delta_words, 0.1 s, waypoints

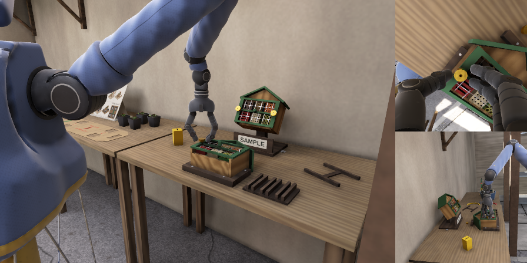R 15 347 1092, 0 100 0, 100 0 -5, 34, tips 0 -29 176, 15 27 178, -15 28 178. Base. Camera 480, 0 28 96, 100 1 0

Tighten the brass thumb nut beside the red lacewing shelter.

R up 1 ccw 25 close 10t500504500i500495500m500494500 B500500500
